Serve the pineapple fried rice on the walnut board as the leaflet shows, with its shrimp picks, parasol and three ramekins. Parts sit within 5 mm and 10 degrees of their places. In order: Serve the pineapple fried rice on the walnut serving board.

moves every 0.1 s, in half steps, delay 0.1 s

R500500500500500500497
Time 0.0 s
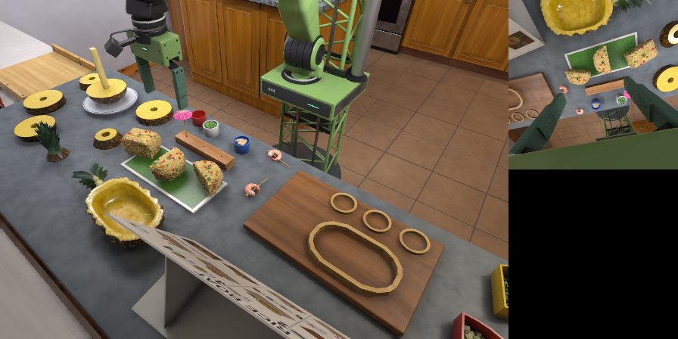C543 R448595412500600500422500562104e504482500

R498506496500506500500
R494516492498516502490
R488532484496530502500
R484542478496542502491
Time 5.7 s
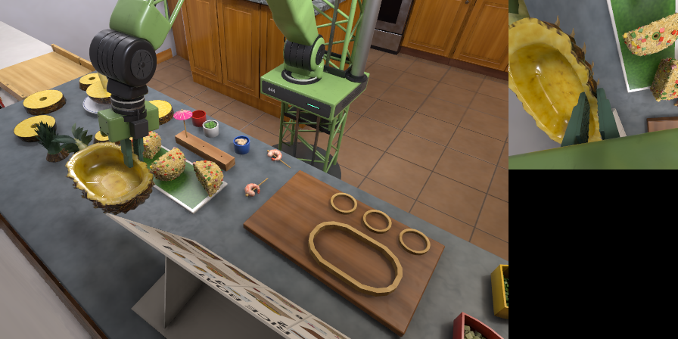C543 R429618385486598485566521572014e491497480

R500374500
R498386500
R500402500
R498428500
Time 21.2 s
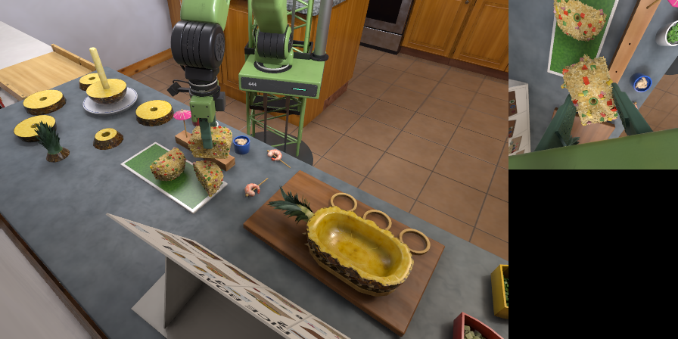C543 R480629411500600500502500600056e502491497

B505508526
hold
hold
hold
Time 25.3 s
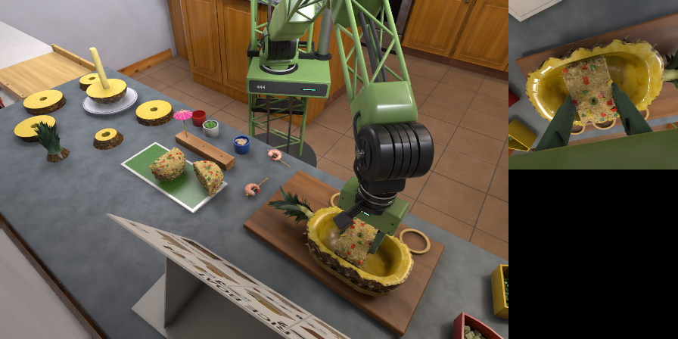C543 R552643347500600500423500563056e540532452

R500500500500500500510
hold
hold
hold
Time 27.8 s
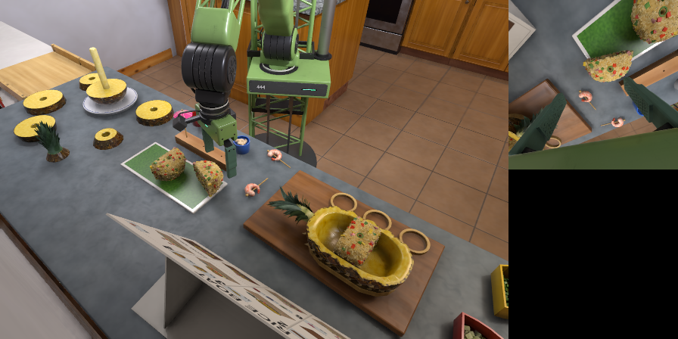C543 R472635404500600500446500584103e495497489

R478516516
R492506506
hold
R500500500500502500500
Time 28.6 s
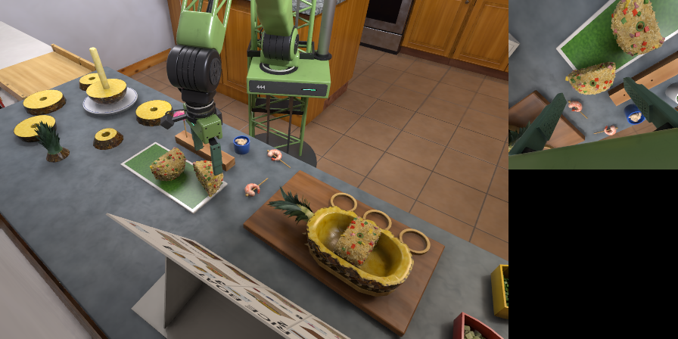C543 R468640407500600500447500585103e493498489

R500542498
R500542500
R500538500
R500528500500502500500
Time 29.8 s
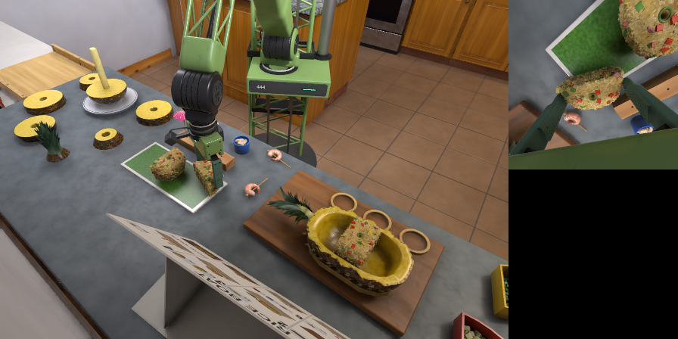C543 R468650407500600500448500586099e491503483

R500496500500500500490
R500480500500500500490
R500460500
R500452502
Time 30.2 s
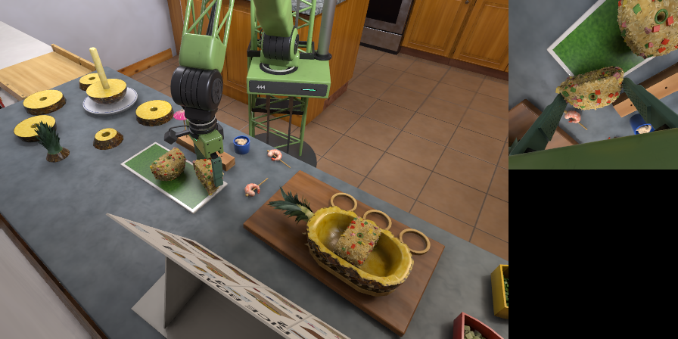C543 R468646407500600500448500586099e492501485

R500456502
R500474500
hold
hold
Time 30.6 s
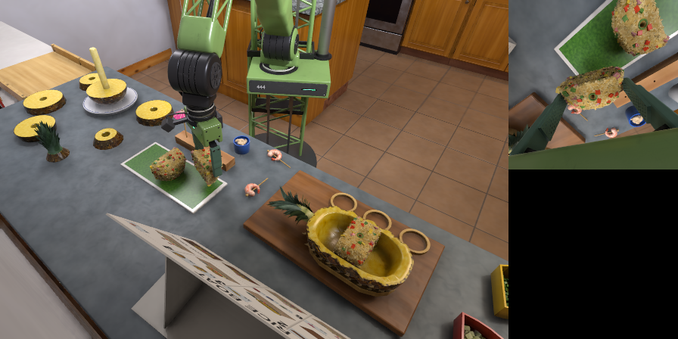C543 R468640407500600500448500586099e493498488

hold
R514474488500490502500
R532452476500478502500
R554436462500466500500
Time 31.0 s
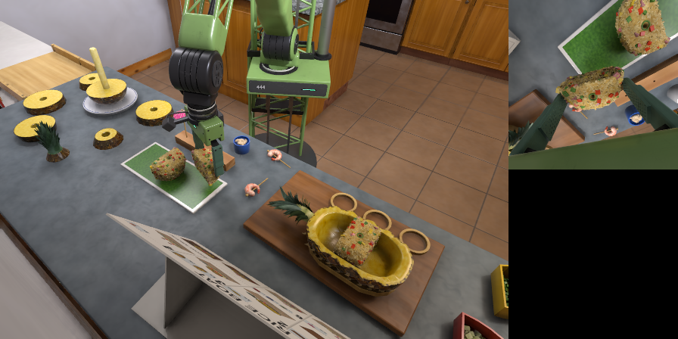C543 R471635405499600500442500581099e495497489

R568440452500454500500
R576450447500446500500
R578460445500442500500
R576474443500442500500
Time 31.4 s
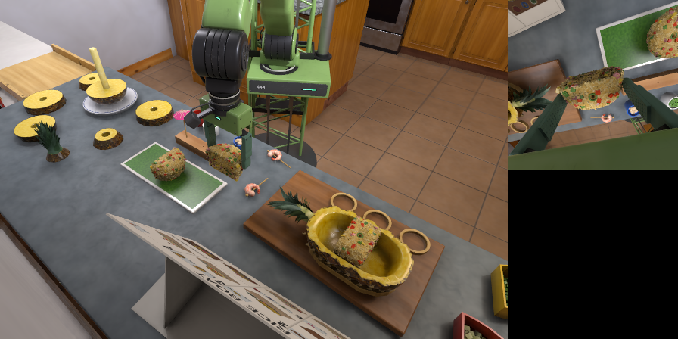C543 R487624394499600500415499553099e505496488

R576482445500442500500
R576488447500444500500
R574490449500444500500
R574494449500442500500
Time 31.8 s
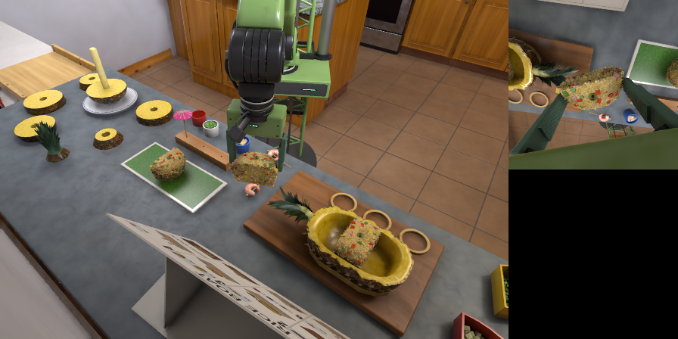C543 R503621382499600500401499513099e514500482

R574498447500442498500
R574500447500442498500
R572502449500442500500
R572502449500444500500
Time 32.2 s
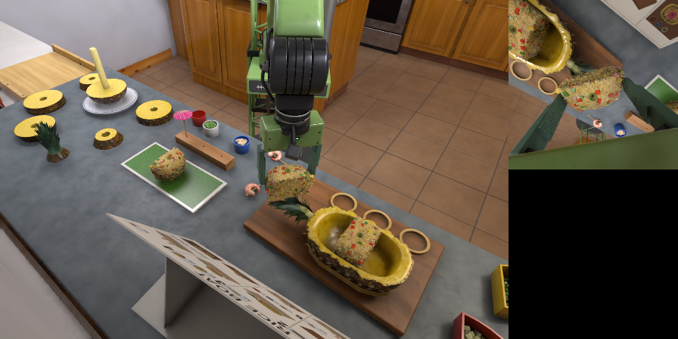C543 R519621371499600500405500469099e522506474

R574504447498444500500
R572506449498444500500
R570508451500446500500
R558514458500458500500
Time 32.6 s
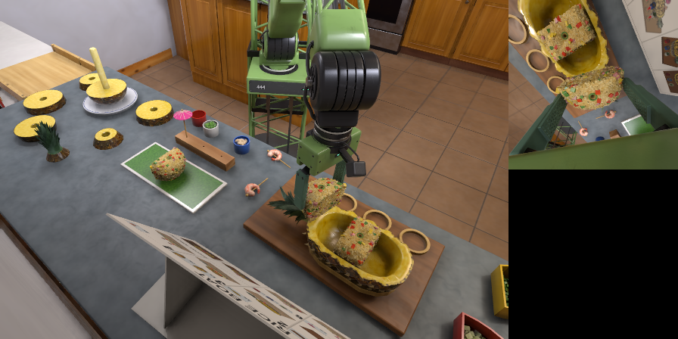C543 R537622359499600500429500430099e530514466

R542516470500470500500
R522510486500484498500
hold
hold
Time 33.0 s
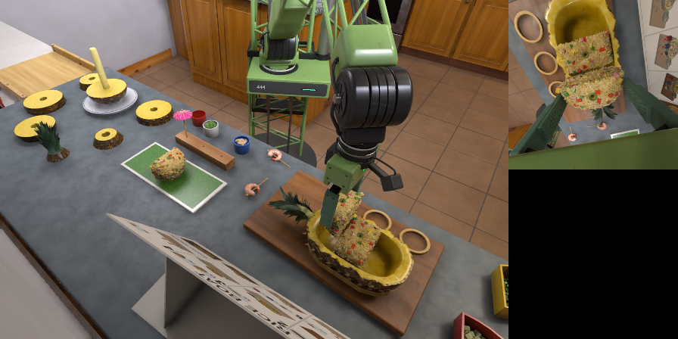C543 R541625356500600500436500423099e533518463

R498498500498500500500
hold
R500498500
R500504500
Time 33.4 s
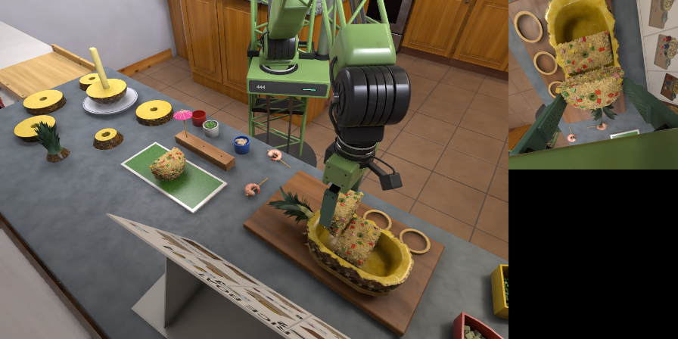C543 R541624356500600499436499423099e533517463

R500524500
R500546498502500500500
R500558498
R502556498
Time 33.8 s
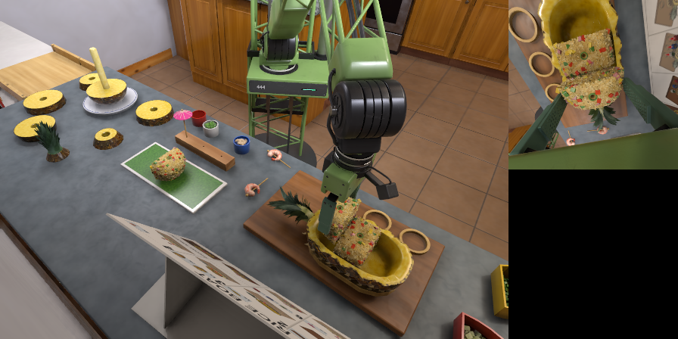C543 R541633356500600501436500423099e534521460

R504546498
R504540498
R502522498
R500504500
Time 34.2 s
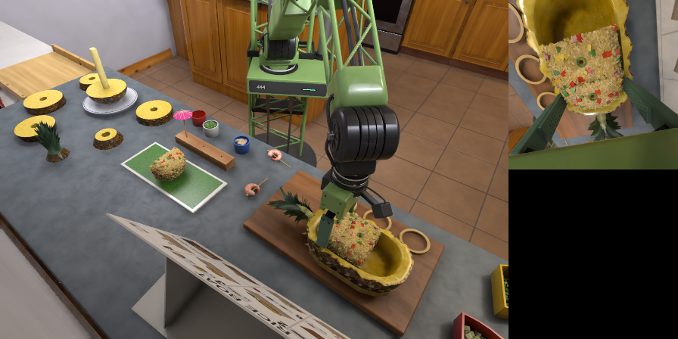C543 R541641355500600500436500423099e534524457

hold
hold
R500502500500500500514
hold
hold
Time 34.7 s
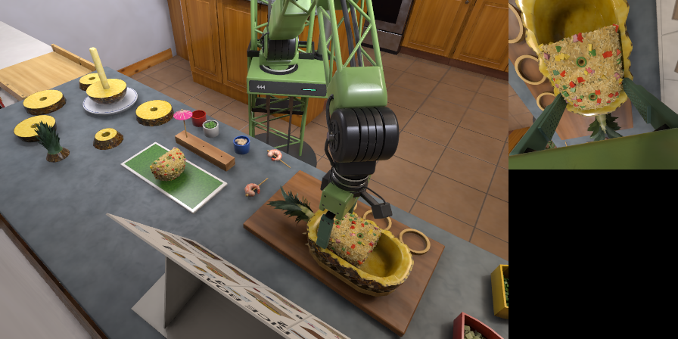C543 R541641355500600500436500423103e534524457

hold
hold
hold
R494474504
R482450512
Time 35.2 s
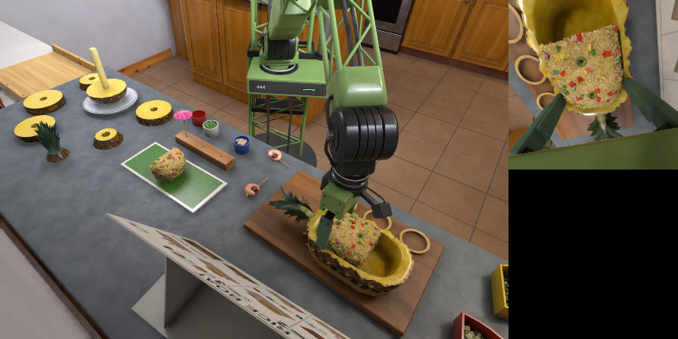C543 R541640356500600500436500423104e534523458

R446456534
R412486553500498500500
R392500565
R392498567
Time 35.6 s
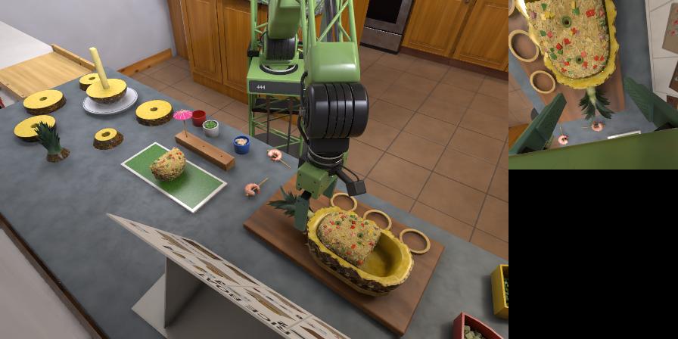C543 R524634366500600500437500422104e524514466

R392500567
R390500567
R390498567
R392500567500498500500
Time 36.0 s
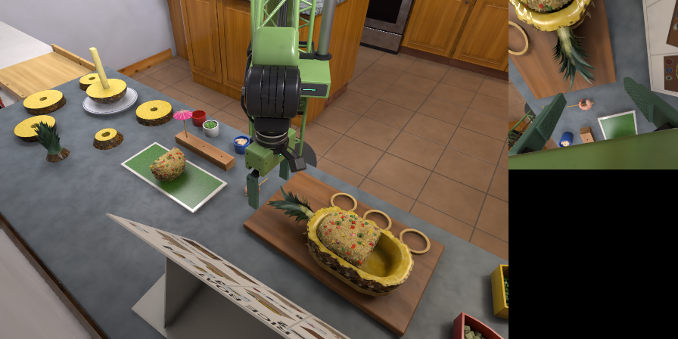C543 R500634380500600500437500422104e511506475

R392500567
R390498565502498502500
R390500567
R392502567
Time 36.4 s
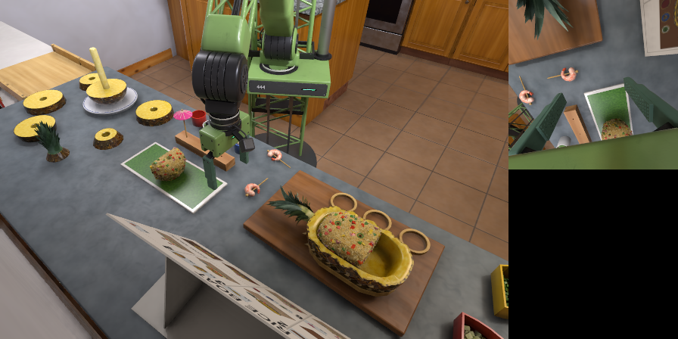C543 R477634394500600500438500421104e498501484

R392502567500500500500
R392504565500498500500
R394506565
R398508561
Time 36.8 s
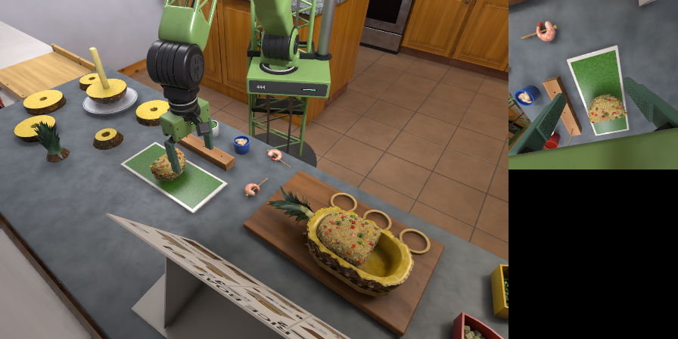C543 R453635408500600500439500421104e486498491

R416512551
R440516538
R470510520
R490504506
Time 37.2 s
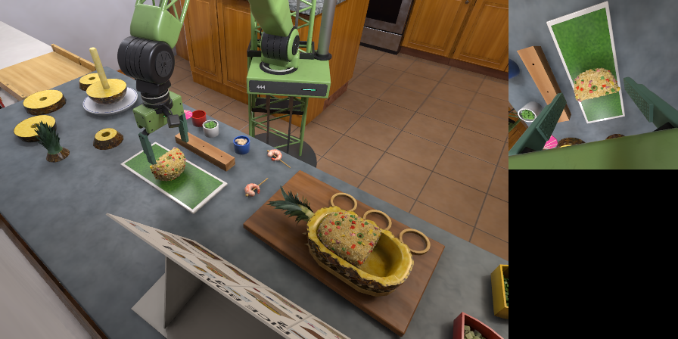C543 R440637416500600500439500421104e478498495

hold
hold
R500516500
R500532500500498500500
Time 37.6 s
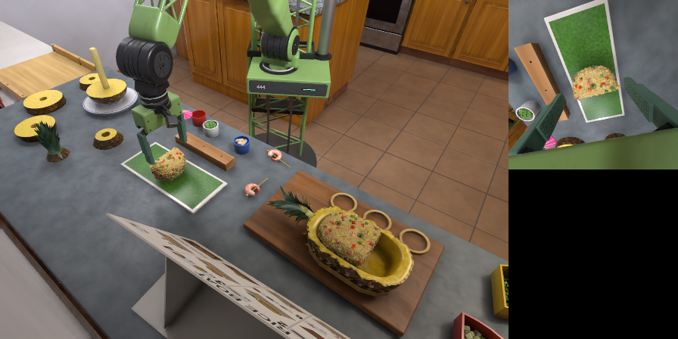C543 R439639417500600500439500421104e477498494

R500544500
R502544500
R502538500
R500526498
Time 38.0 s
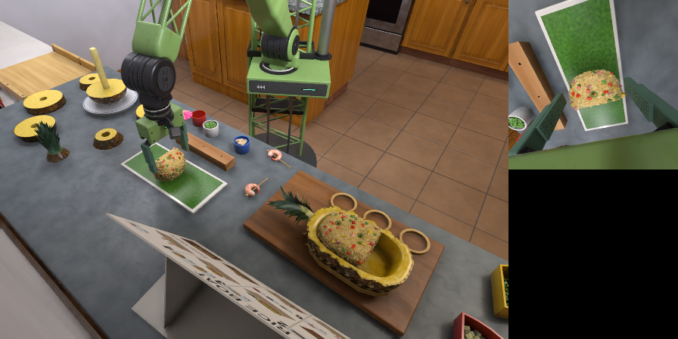C543 R440648416500600500440500420104e475502490

R500514500
R500510500
hold
hold
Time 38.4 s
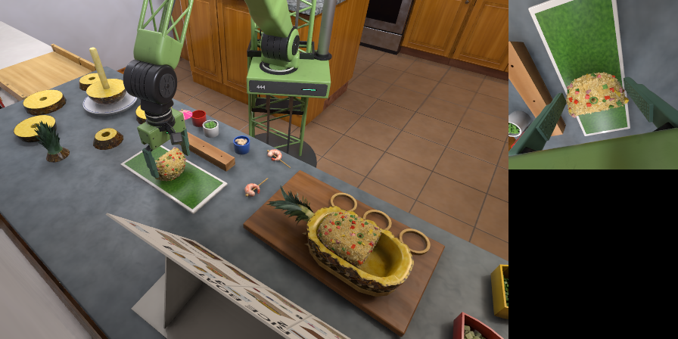C543 R440650416500600500440500420104e475503489

R500500500500500500460
R500500500500500500460
R500500500500500500460
R500500500500500500490
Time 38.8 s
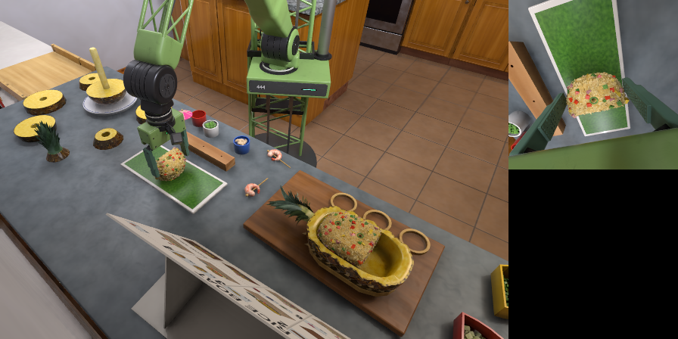C543 R440650416500600500440500420099e475503489

R500496500500500500490
R500472500500500500490
R500442500
R500412500
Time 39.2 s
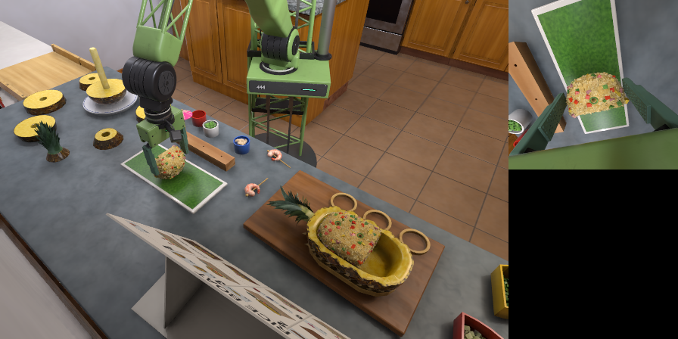C543 R440644416500600500440500420098e476501492

R500396500
R500394500
R500402500
R500424500
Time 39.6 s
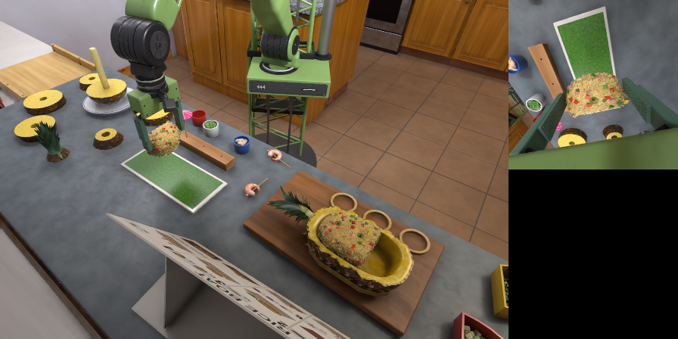C543 R440620416500600500440500420098e481492502

R500444500
R500472500
hold
hold
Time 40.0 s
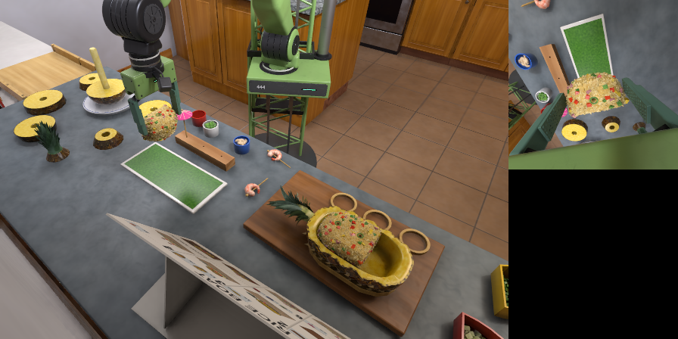C543 R440615417500600500440500420098e483490505

hold
hold
R518498486
R540498472
R564500458
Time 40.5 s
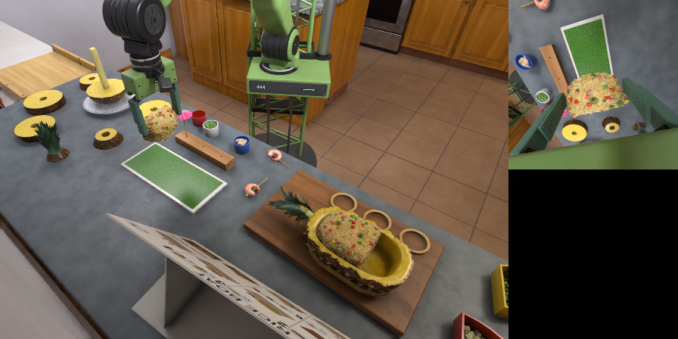C543 R442615415500600500440500420098e484490503

R582500447
R598500437
R604498433
R606498431
